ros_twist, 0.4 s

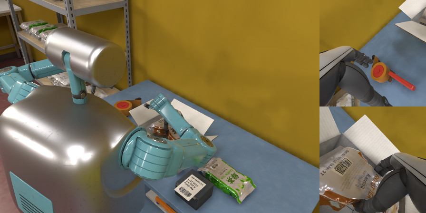R 547 -34 904, 0 -1 -100, 98 -21 0, 62, tips 15 4 124, 21 81 126, 5 82 125. L 478 352 1018, 0 0 -100, -99 17 0, 96, tips 15 12 123, 21 -106 124, 4 -106 125. Base. Camera -338 -513 1707, 70 44 -56, 54 -84 2

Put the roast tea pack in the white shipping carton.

right_twist: {linear: {x: -0.002, y: 0.000, z: -0.199}, angular: {x: 0.00, y: 0.00, z: 0.00}}
right_gripper: {position: 0.047}
right_thumb: {thumb_x: 0.000, thumb_y: 0.000, thumb_z: 0.000}
right_index: {index_x: 0.000, index_y: 0.000, index_z: 0.000}
right_middle: {middle_x: 0.000, middle_y: 0.000, middle_z: 0.000}
left_twist: {linear: {x: 0.000, y: 0.000, z: 0.000}, angular: {x: 0.00, y: 0.00, z: 0.00}}
left_gripper: {position: 0.096}
left_thumb: {thumb_x: 0.000, thumb_y: 0.000, thumb_z: 0.000}
left_index: {index_x: 0.000, index_y: 0.000, index_z: 0.000}
left_middle: {middle_x: 0.000, middle_y: 0.000, middle_z: 0.000}
cmd_vel: {linear: {x: 0.000, y: 0.000}, angular: {z: 0.000}}
